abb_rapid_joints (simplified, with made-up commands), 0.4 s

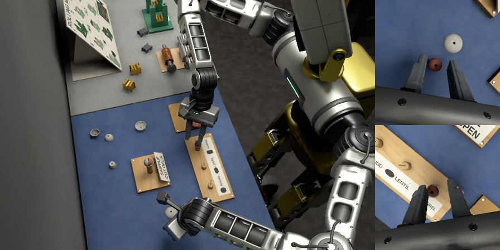R joints 108 37 -115 128 -101 55 44, 369 -60 77, 22 27 -94, 76 -65 0, 30. L joints 97 52 -109 99 -81 52 -16, 499 179 56, 21 -36 -91, -87 -50 0, 31. Torso joints 404. Base. Camera 587 595 1119, -17 -55 -82, -96 29 0
T_ROB_R: MoveAbsJ [108.2,36.8,-114.8,127.6,-101.1,54.9,44.2], v10, fine, tool0;
T_ROB_R: g_MoveTo 30.1;
T_ROB_L: MoveAbsJ [96.8,51.6,-108.9,99.5,-81.2,52.0,-16.2], v10, fine, tool0;
T_ROB_L: g_MoveTo 31.5;
Set_torso [404.0];
Set_base [0.0,0.0,0.0];

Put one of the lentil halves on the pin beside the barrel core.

T_ROB_R: MoveAbsJ [109.9,46.9,-117.3,118.7,-94.3,52.2,27.5], v300, fine, tool0;
T_ROB_R: g_MoveTo 44.1;
Set_base [-0.1,0.0,0.0];
